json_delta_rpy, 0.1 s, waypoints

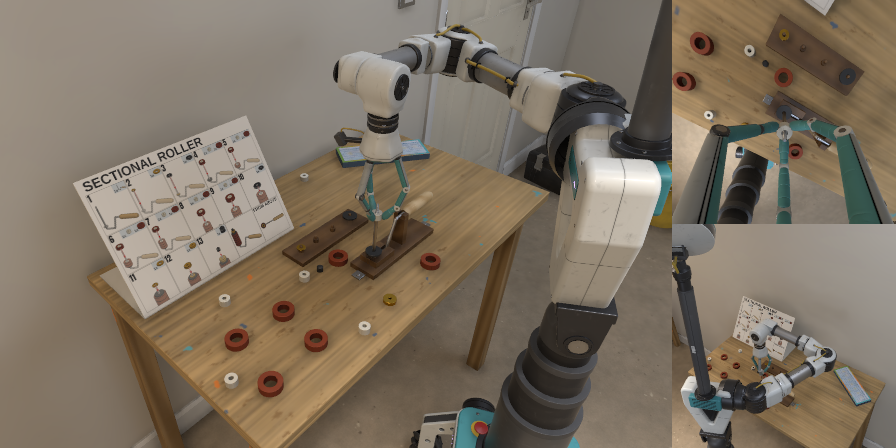R 407 -145 928, 0 0 -100, -43 -90 1, 18, tips 0 -15 198, 14 8 199, -13 7 199. Base. Camera 240 731 1555, 23 -77 -59, -96 -29 1

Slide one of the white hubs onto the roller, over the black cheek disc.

{"arm": {"position": {"x": 1.3, "y": 0.0, "z": -58.7}, "rotation": {"roll": 0.2, "pitch": 0.2, "yaw": 0.1}, "grip": 0.09, "thumb": {"thumb_x": 0.0, "thumb_y": 21.2, "thumb_z": -8.0}, "index": {"index_x": -29.1, "index_y": -16.8, "index_z": -13.5}, "middle": {"middle_x": 29.1, "middle_y": -17.4, "middle_z": -14.8}}, "base": {"forward": 0.1, "left": 0.0, "turn_left": 0.0}}
